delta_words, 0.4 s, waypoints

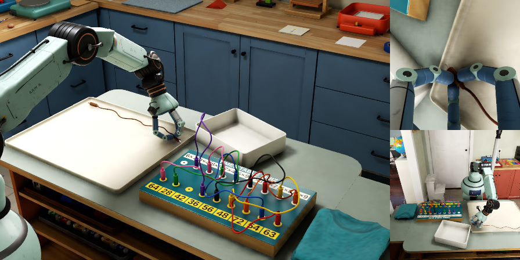R -78 849 1460, 35 87 -35, -61 50 62, 9, tips 0 -11 129, 13 5 131, -13 4 131. Base. Camera 1669, -1 49 87, 100 2 0

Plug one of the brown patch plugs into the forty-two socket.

R up 10 tipaway 0 close 9t500498501i492499495m508500495 B500500500
